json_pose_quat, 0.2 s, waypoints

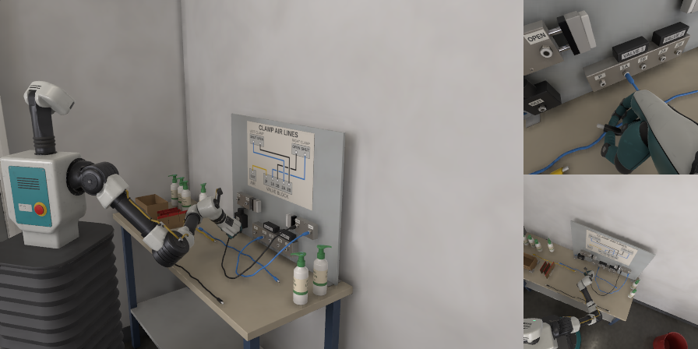R 483 -479 88, 58 31 -75, 18 -95 -25, 1, tips 17 34 106, 18 56 108, 7 45 62, -10 43 56, -22 42 51. Base. Camera -1163 -1034 809, 94 23 -26, 24 -97 0
{"arm": {"position": [0.483, -0.479, 0.088], "rotation": [0.152, -0.935, -0.047, -0.316], "gripper": 0.001, "thumb": [0.017, 0.034, 0.106], "index": [0.018, 0.056, 0.108], "middle": [0.007, 0.045, 0.062], "ring": [-0.010, 0.043, 0.056], "little": [-0.022, 0.042, 0.051]}, "base": [0.000, 0.000, 0.000]}

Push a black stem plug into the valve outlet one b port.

{"arm": {"position": [0.473, -0.522, 0.098], "rotation": [0.120, -0.941, 0.031, -0.315], "thumb": [0.018, 0.042, 0.102], "index": [0.019, 0.050, 0.105], "middle": [0.007, 0.044, 0.063], "little": [-0.021, 0.041, 0.051]}, "base": [0.000, 0.000, 0.001]}
